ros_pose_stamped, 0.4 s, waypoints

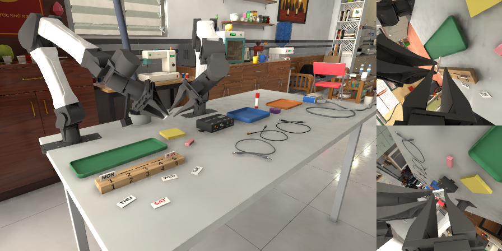R 320 -57 901, 17 82 -55, -61 -35 -71, 19. L 324 -19 905, -23 -77 -60, 61 36 -70, 19. Camera 945 -405 1114, -77 55 -33, 58 81 -1
right_pose: {position: {x: 0.3196, y: -0.0566, z: 0.9007}, orientation: {x: -0.818, y: 0.324, z: 0.082, w: 0.468}}
right_gripper: {position: 0.0188}
left_pose: {position: {x: 0.3235, y: -0.0190, z: 0.9046}, orientation: {x: 0.347, y: 0.824, z: -0.446, w: 0.046}}
left_gripper: {position: 0.0190}

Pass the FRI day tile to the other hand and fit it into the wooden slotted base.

right_pose: {position: {x: 0.3197, y: -0.0566, z: 0.9008}, orientation: {x: -0.817, y: 0.325, z: 0.082, w: 0.469}}
right_gripper: {position: 0.0088}
left_pose: {position: {x: 0.3181, y: -0.0221, z: 0.8991}, orientation: {x: 0.347, y: 0.825, z: -0.444, w: 0.044}}
